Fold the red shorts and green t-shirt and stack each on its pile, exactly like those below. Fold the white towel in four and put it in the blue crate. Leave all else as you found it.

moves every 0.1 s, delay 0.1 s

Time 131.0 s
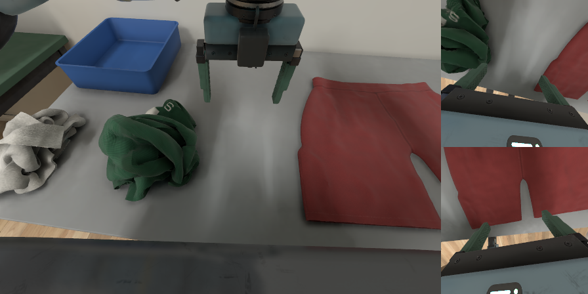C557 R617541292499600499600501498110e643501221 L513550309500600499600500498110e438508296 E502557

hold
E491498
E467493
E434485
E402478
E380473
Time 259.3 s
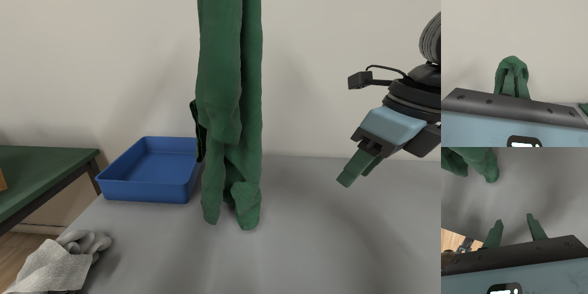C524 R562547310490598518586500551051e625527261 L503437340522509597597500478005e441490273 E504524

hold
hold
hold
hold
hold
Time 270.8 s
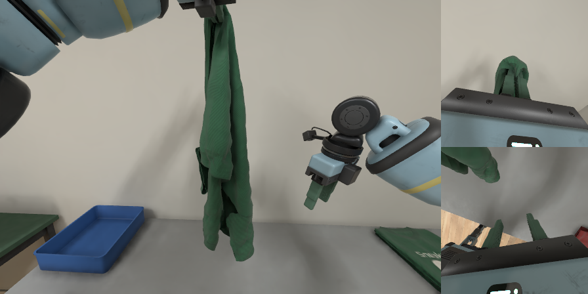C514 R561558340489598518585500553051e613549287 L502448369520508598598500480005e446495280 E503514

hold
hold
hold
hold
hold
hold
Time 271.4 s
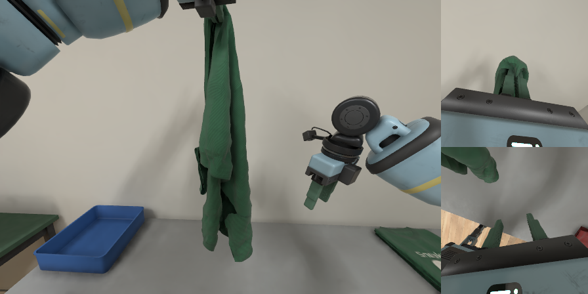C514 R561558340489598518585500553051e613549287 L502448369520508598598500480005e446495280 E503514

hold
hold
hold
hold
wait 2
L499503494499500500500
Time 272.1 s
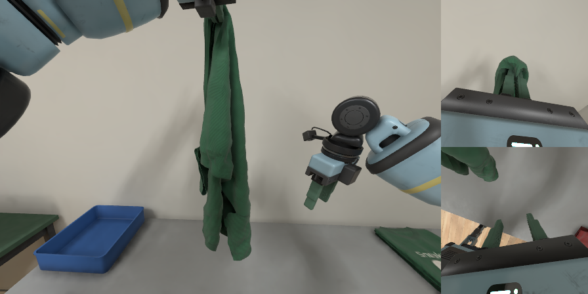C514 R561558340489598518585500553051e613549287 L502448369520508598598500480005e446495280 E503514

L498506489497500501500
L497508486497500501500
L497508485497500501500
L497510485496500501500
L498511485495501501500
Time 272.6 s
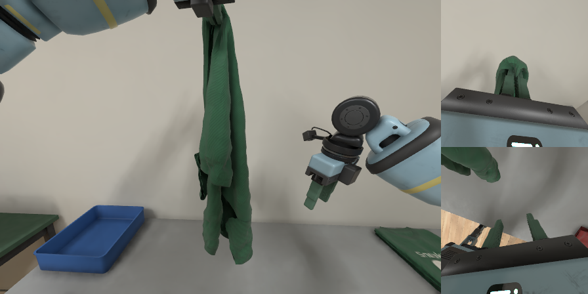C514 R561558340489598518585500553051e613549287 L501452363520514597598500480005e440494280 E503514

L498512485495501501500
L498512484495500501500
L498513484495500501500
L498514484495500501500
L497516484495500501500
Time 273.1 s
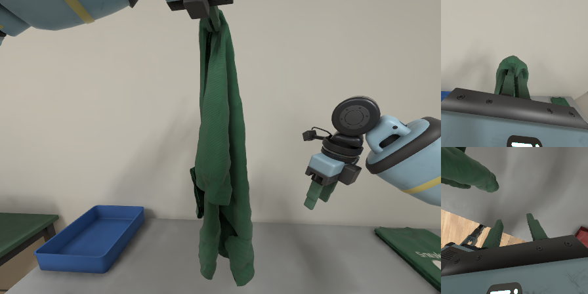C514 R561558340489598518585500553051e613549287 L500459354520523595598500479005e434494279 E503514

L498517484494501501500
L498518485494501501500
L499519485494500501500
L499520484494500502500
L500521484493500502500
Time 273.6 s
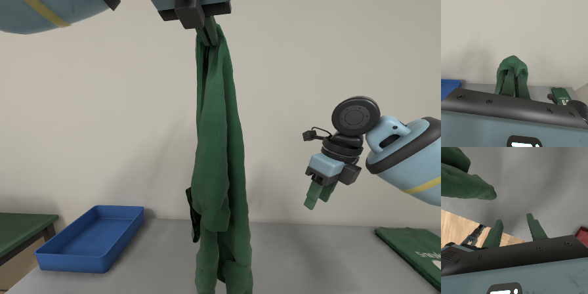C514 R561558340489598518585500553051e613549287 L499469346520534592598500479005e428495278 E503514

L499523485493500502500
L499524486493500501500
L500524490494500501500
L500524496495500501500
L500524507496500501500
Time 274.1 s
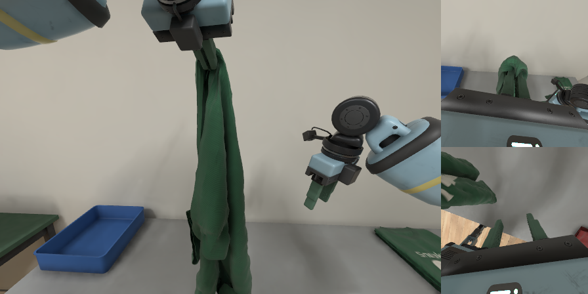C514 R561558340489598518585500553051e613549287 L499482339519545587598500479005e424496279 E503514

L501524517
L502523526498500500500
L502523531
L502523531499501500500
L502523530499501501500
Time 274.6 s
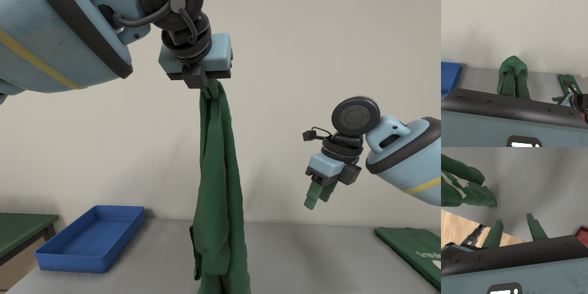C514 R561558340489598518585500553051e613549287 L499495351519549585598500479005e423502285 E503514

L502524529
L502524528500501500500
L501524528
L501524528499501500500
L501525528
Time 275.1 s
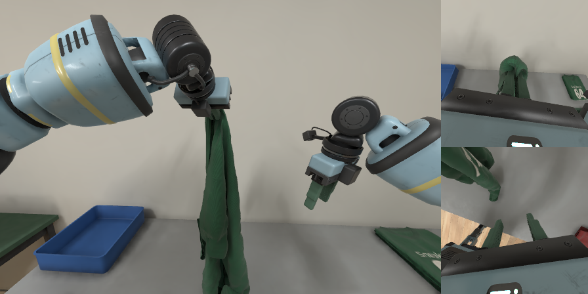C514 R561558340489598518585500553051e613549287 L500510368520551584597500477005e425512293 E503514

L501525528
L502525528500501500500
L502525526
L501526525499501500500
L501526523
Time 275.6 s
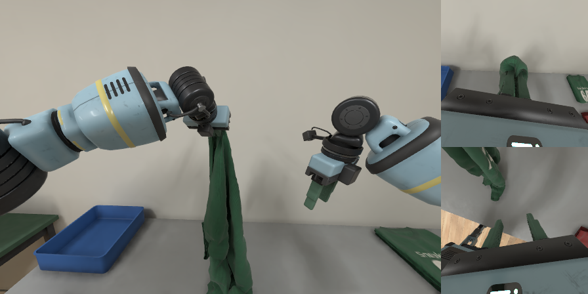C514 R561558340489598518585500553051e613549287 L500523382520552583597500476005e427519297 E503514

L501526521
L501527519500501500500
L500528517499501500500
L499528516498501501500
L500528515497501501500
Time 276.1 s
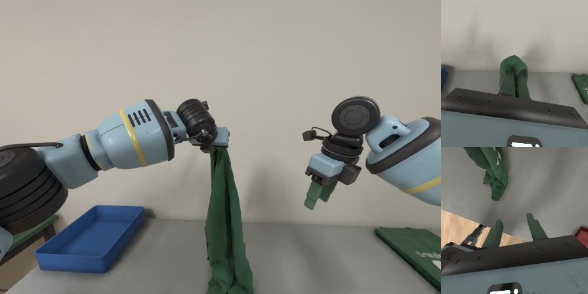C514 R561558340489598518585500553051e613549287 L500540394521554581597500475005e431529302 E503514

L500529515497501500500
L500529514498501500500
L498529513498501501500
L499528511498501501500
L500528509498501501500
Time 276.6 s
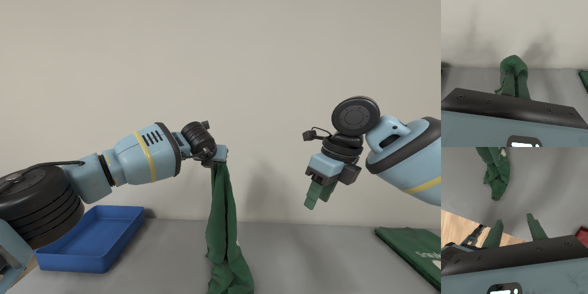C514 R561558340489598518585500553051e613549287 L500555401522558578596500473005e434536304 E503514

L500529507498501501500
L499528506498501500500
L499527504498500500500
L500526503498500500500
L500525502
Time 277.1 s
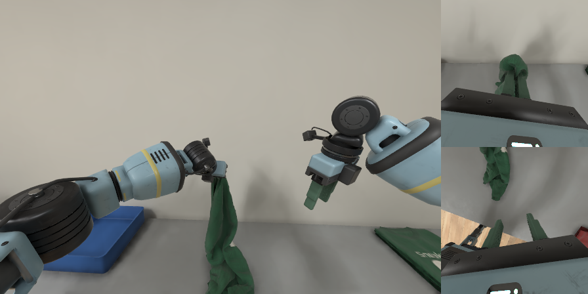C514 R561558340489598518585500553051e613549287 L500570404522562576596500472005e436543306 E503514

L500525501499500501500
L500524501
L500524502499500500500
L500523501
L500521501
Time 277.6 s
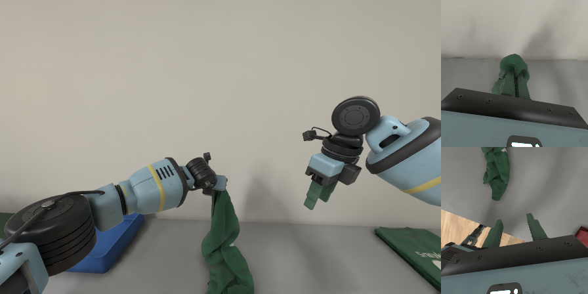C514 R561558340489598518585500553051e613549287 L500585405522563574596500472005e436551307 E503514

L500520500499501500500
L500519500
L501518500
L500516500
L500510500
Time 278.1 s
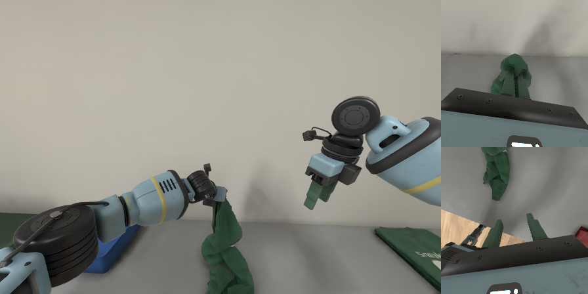C514 R561558340489598518585500553051e613549287 L500595405522564574596500471005e437555307 E503514

L500503500499500500500
hold
hold
hold
E499504
E498524
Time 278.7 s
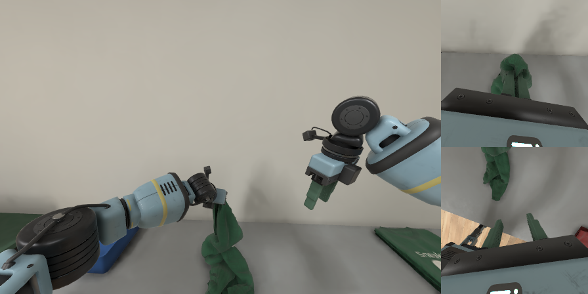C514 R561558340489598518585500553051e613549287 L500596405522565573596500472005e437556307 E503514

E495555
E493587
E492608
E492610
E493593
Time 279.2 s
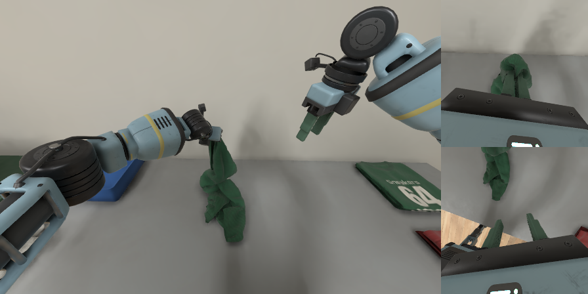C536 R557548344489598518583500556051e611539293 L494587407520565574597500475005e434547307 E501536

E495560
hold
hold
hold
hold
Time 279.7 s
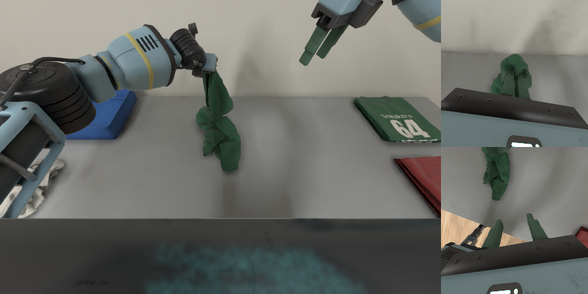C551 R555542349488598517582500557051e610533299 L490581411518565574597500477005e433541310 E500552

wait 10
R496507501500501500500e501499499
R491515503499503500500e502497499
R488520504499504500500e501497499
R487523504499504500500e499499500
R485524504499505500500e498496500
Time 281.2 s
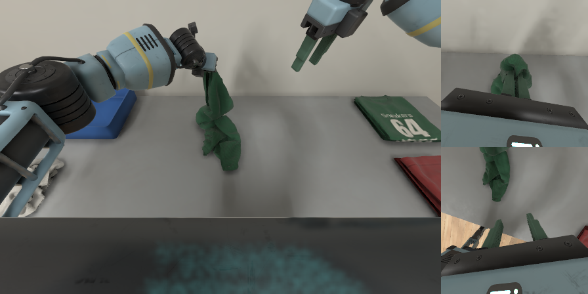C552 R551548350489598516584500554051e610533299 L490581411518565574597500477005e433541310 E500552

R483529505499505499500e495501503
R482532505499505499500e492508506
R481533506499506500500
R481534506499507500500
R480535506499507500500
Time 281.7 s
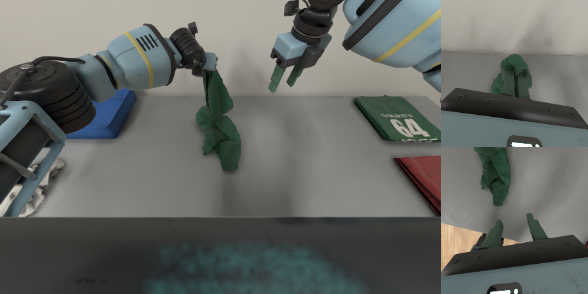C552 R541566353492598515590500544051e605537302 L490581411518565574597500477005e433541310 E500552

R479536506498507500500
R479537506498507499500
R479537507499507499500
R479537506499507500500
R479537506499506500500
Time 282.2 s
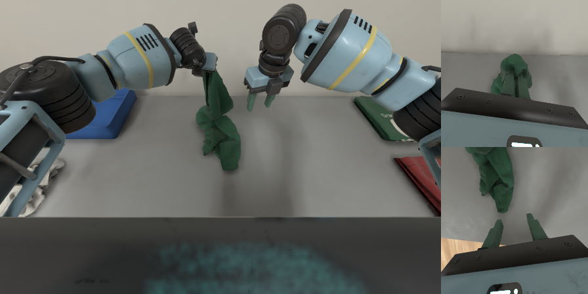C552 R531585356495599513594500533051e596544306 L490581411518565574597500477005e433541310 E500552

R480536506499506499500e479513506
R480534506499507499500e478515505
R481533506499506500500e477519503
R482531505499505500500
R483529505499506500500
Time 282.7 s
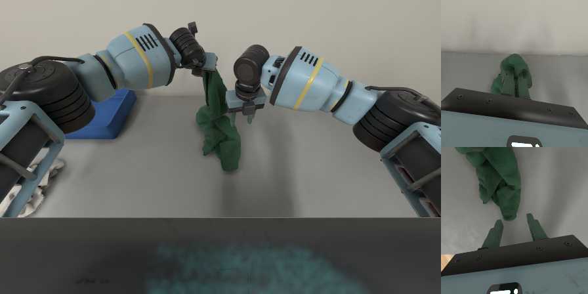C552 R519604359497599511598500521051e584554308 L490581411518565574597500477005e433541310 E500552

R485527504499505500500
R486524504499504500500
R488520503499504499500
R491517502500503499500
R495510502500502500500
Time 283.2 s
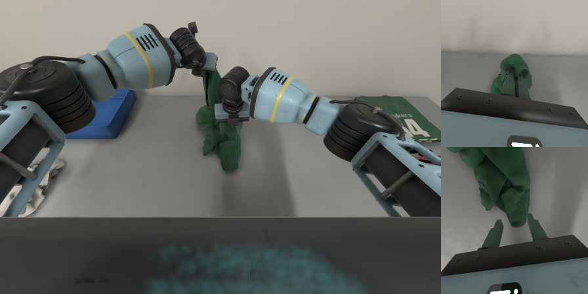C552 R511618361499600509599500512051e572561309 L490581411518565574597500477005e433541310 E500552

hold
R500500500
hold
hold
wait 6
R503501496500499500500 L498508500
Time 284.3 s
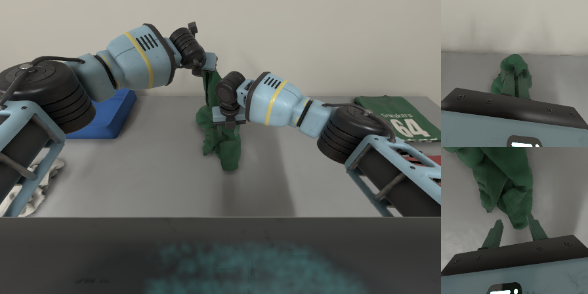C552 R510621361499600509600500510051e570562308 L490581411518565574597500477005e433541310 E500552

R506503492499499500500 L496516501
R509506489498499500500 L495523502499500501500
R510506487498498500500 L494525502
R512506485498498500500 L494527501499500500500
R513507484498498500500 L493527501498500500500
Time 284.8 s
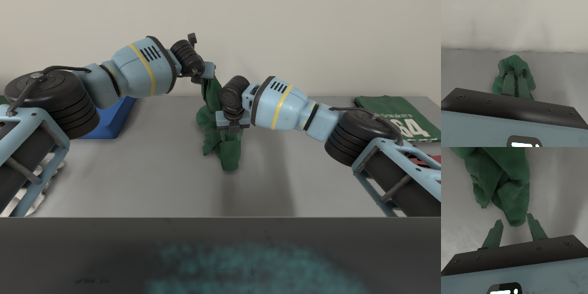C552 R514623356499600506599500513051e578564307 L488591412517565574597500477005e433547309 E500552

R513507484497497499500 L494523501
R513507484497497499500e516501496 L495518501499500501540
R512507485498498500500 L497510501
R511506486498498500500 L499503499499500500500
R509505488 L496501493496500501500
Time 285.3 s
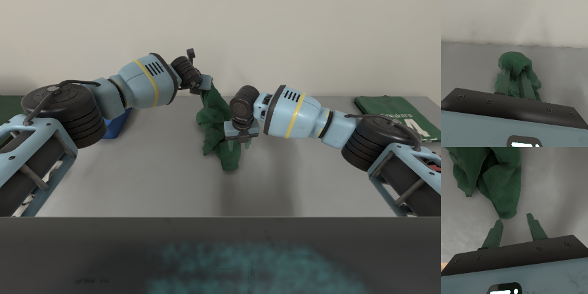C552 R520627348500600503599500517051e586566305 L485601412517567572597500477026e434551309 E500552

R507504491498499500500 L492501486493500502500
R504502495 L489502481490500502500
R501501498 L488504478488500502500
L488504476487500503500
L490505474486500504500
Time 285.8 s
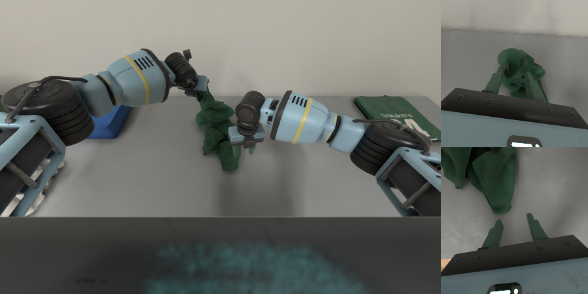C552 R524629344500600500598500518051e590567304 L481602404515577562597500477045e428548309 E500552

L493506472485500504500
L495507472485500504500
L497511471486501504500
L497515471486501503500
L497520471486500503500
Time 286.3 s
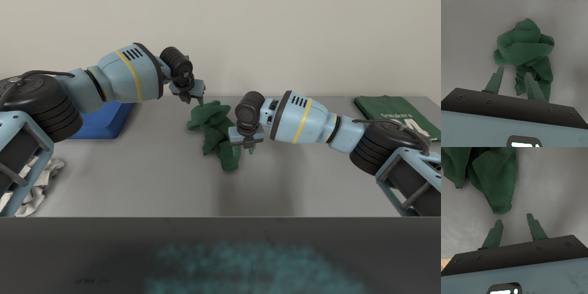C552 R524629344500600500598500518051e590567304 L477606389509592539597500476045e424546308 E500552

L497522472487500504500
L498524473487500504500
L499525475488500503500
L499525477489501503500
L499523479490501502500
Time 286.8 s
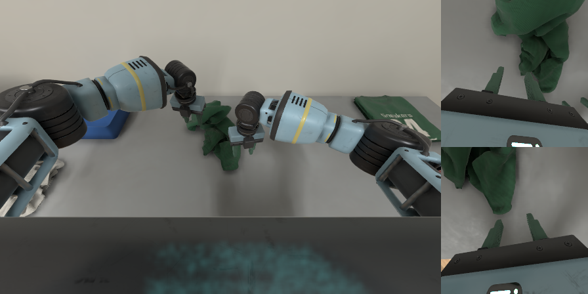C552 R524629344500600500598500518051e590567304 L476618373503599515597500476045e424550308 E500552

L499521482491500502500
L499518485493500502500
L500511491496500501500
hold
hold
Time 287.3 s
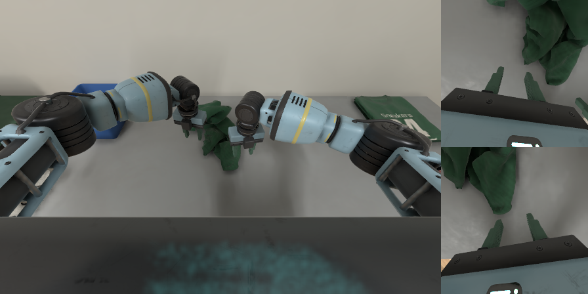C552 R524629344500600500598500518051e590567304 L476628364500600500597500475045e427555308 E500552

hold
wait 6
R504501499 L507503499501503500500
R508502498500500500497 L515507498503506499504
R512503497 L519512497505508498500
R513503497500500500497 L519516497505509498503
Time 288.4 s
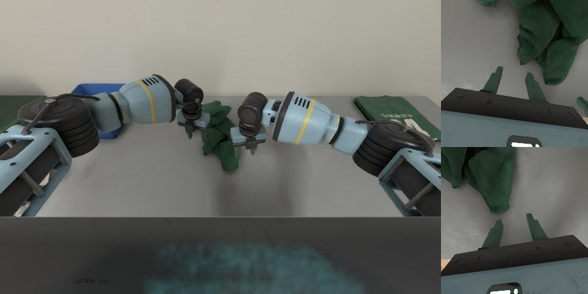C552 R527629343500600500598500518048e592568303 L481631364502600505595500468049e428557308 E500552

R513503497 L516520498506510498500
R513503497 L512524500506510498500
R512503497 L506527500504507498500
R509503498 L502529500502504499500
R505501499 L500529500
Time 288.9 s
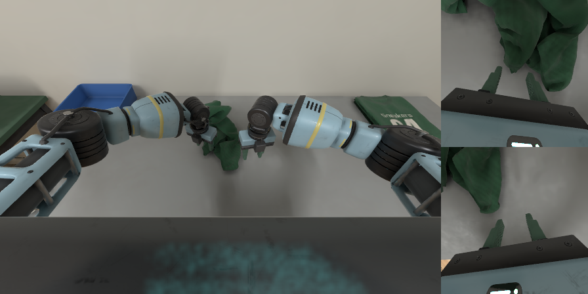C552 R533631342500600500598500518047e598568300 L486645363506599512589500454052e431564306 E500552

L500526500
L500517500
R500500500 L500509500
hold
L500501500
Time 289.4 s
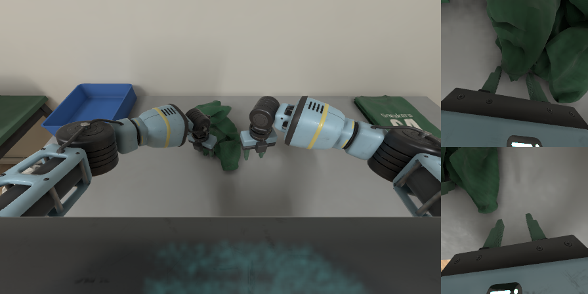C552 R534631342500600500598500518047e599568300 L486653363506599512589500454052e434569305 E500552

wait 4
L500500500500500500492
hold
hold
hold
L500500500500500500492
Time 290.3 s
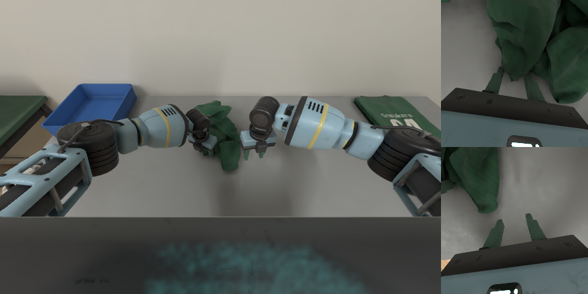C552 R534631342500600500598500518047e599568300 L486653363506599512589500454044e434569305 E500552

hold
hold
hold
L500500500500500500490
L500500500500500500490
hold
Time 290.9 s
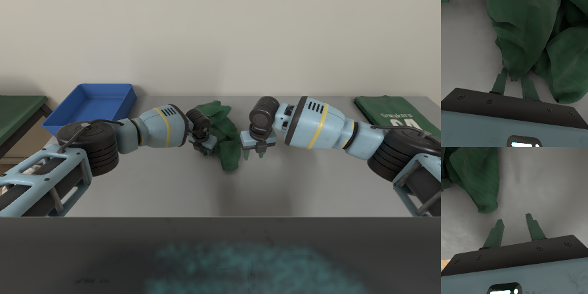C552 R534631342500600500598500518047e599568300 L486653363506599512589500454026e434569305 E500552

hold
L500500500500500500493
hold
hold
hold
L500500500500500500492
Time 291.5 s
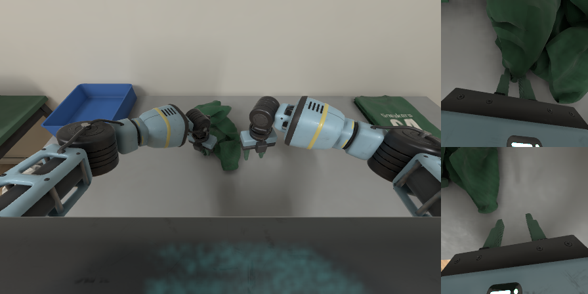C552 R534631342500600500598500518047e599568300 L486653363506599512589500454019e434569305 E500552

hold
hold
hold
L500500500500500500495
L500500500500500500495
hold
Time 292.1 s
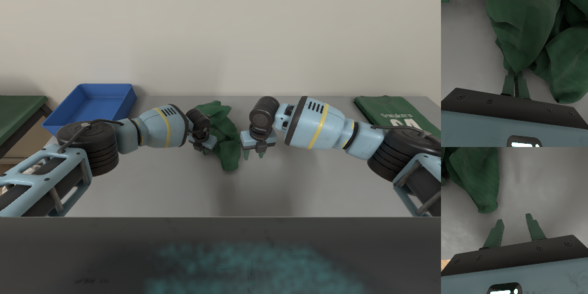C552 R534631342500600500598500518047e599568300 L486653363506599512589500454004e434569305 E500552

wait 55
L494496499501499500500
L488491499501498500500
L483487499500497499500
R498501500 L480485498500497499500
R492503501 L478483498501497500500
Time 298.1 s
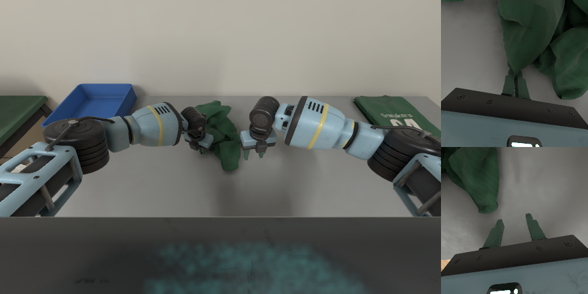C552 R534631342500600500598500518047e598568300 L481649363506599513590500457004e425565305 E500552

R485505502500502500500 L477482498501497500500
R478507503500503500500 L476481498501496499500
R474509503500503500500 L476482497501496499500
R473510503500503500500e474503507 L477483498500497500500
R474510503500503500500 L479484498500497500500
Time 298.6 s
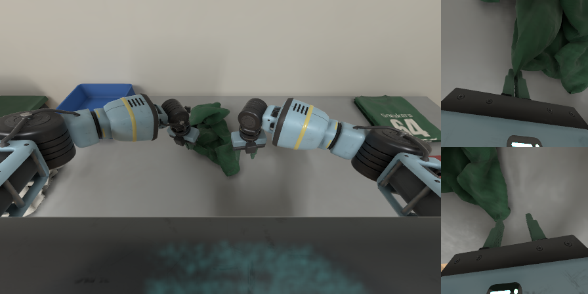C552 R524634343500600500599500515047e590571302 L469640361506599516593500463004e413560303 E500552

R477508503501503500500 L483486498501497500500
R482507502501502500500 L486489499500498500500
R490503501500501500500 L492494499500499500500
R497501500 L498498500
hold
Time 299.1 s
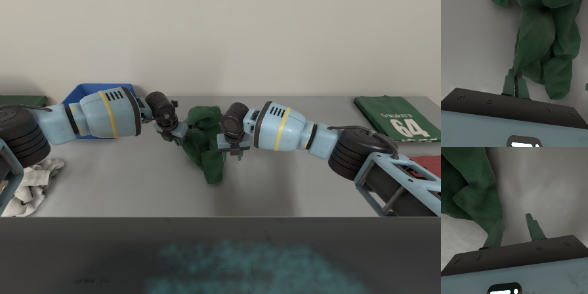C552 R514638344500600500599500510047e579572304 L461633361506598516594500467004e405556300 E500552

hold
hold
hold
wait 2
R488500489500499500500 L493497500500498500500
R474501479500496500500 L485494500500497500500
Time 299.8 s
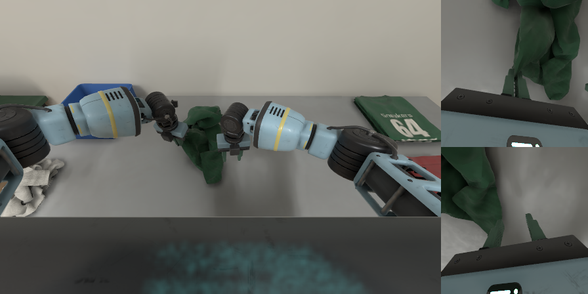C552 R513638344500600500599500510047e578573304 L460633360506599516594500467004e404556300 E500552

R467503473500494500500 L479492500500496500500
R467504473500494500503 L477491499500496500500
R471506476500493500500 L480492500500496500500
R478508481500493500500e484503500 L484493500500496500500
R487513488500494500500 L491496500
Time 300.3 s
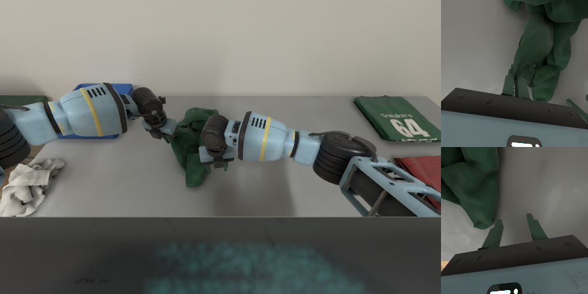C552 R498640331500600500598500521050e570576304 L451629361504598517596500474004e398554297 E500552

R494517495500496500500
R499525499500498500500
R500529500 L500500500
R500522500
R500510500
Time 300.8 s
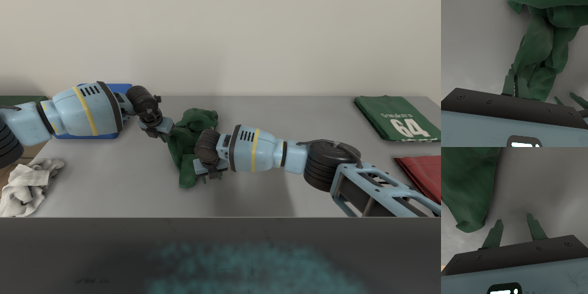C552 R494651327500600500596500527050e566580301 L448628360504598517597500475004e397553296 E500552

R500503500
hold
hold
hold
R500501500500500500492
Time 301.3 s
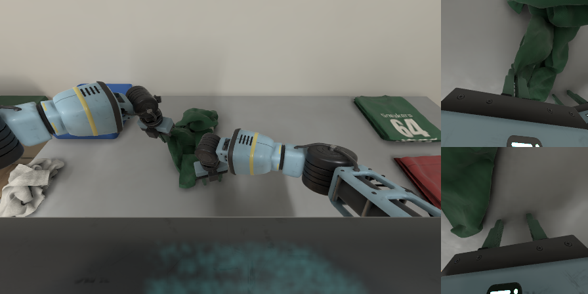C552 R494654327500600500596500527050e565581301 L448628360504598517597500475004e397553296 E500552

hold
hold
R501501500500500499492
hold
R502501501
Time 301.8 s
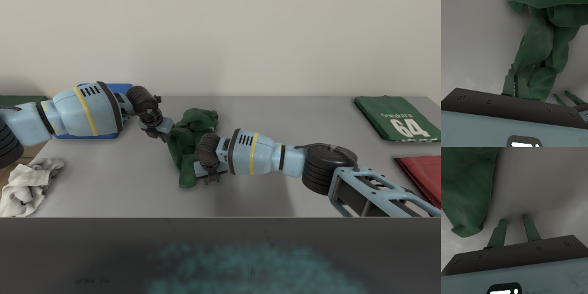C552 R494654327500600500596500527034e565581301 L448628360504598517597500475004e397553296 E500552

hold
R502501501500500500491
hold
hold
R501501500501500499500
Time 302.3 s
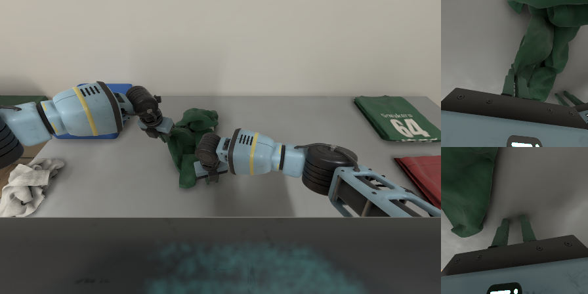C552 R494654327499600500596501527025e565581301 L448628360504598517597500475004e397553296 E500552

R501501500501500499493
hold
hold
hold
R502501501500500500482
hold
